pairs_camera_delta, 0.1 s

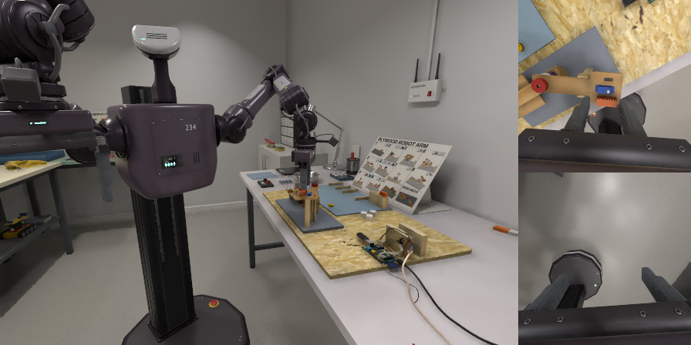R -272 42 339, 3 97 23, -73 18 -65, 110. L 155 39 851, 3 97 23, -37 22 -90, 43. Base. Camera 410, -3 -97 -23

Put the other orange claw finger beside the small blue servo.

R: position x=+0 y=+0 z=+0 | L: position x=+40 y=-17 z=+14 rotation rx=+0.0 ry=-4.1 rz=-1.0 grip=+3 | base forward=+0 left=+0 turn_left=+0.0
